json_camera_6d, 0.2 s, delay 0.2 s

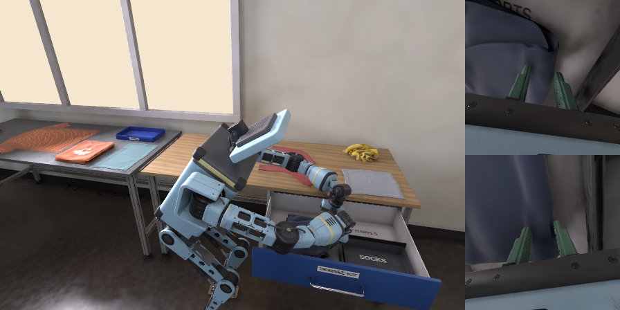R 449 431 1280, -12 72 69, 96 27 -11, 36. L 490 363 1429, -31 88 37, 92 37 -11, 36. Base. Camera 1031, -3 -90 -44
{"right": {"position": [0.449, 0.431, 1.280], "rotation": [0.261, -0.645, 0.718, 0.957, 0.268, -0.107], "gripper": 0.036}, "left": {"position": [0.490, 0.363, 1.429], "rotation": [0.232, -0.307, 0.923, 0.923, 0.370, -0.109], "gripper": 0.036}, "base": [0.000, 0.000, 0.000]}

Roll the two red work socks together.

{"right": {"position": [0.464, 0.427, 1.274], "rotation": [0.248, -0.651, 0.717, 0.968, 0.182, -0.170], "gripper": 0.036}, "left": {"position": [0.504, 0.360, 1.424], "rotation": [0.249, -0.302, 0.920, 0.959, 0.213, -0.189], "gripper": 0.036}, "base": [0.000, 0.000, 0.000]}
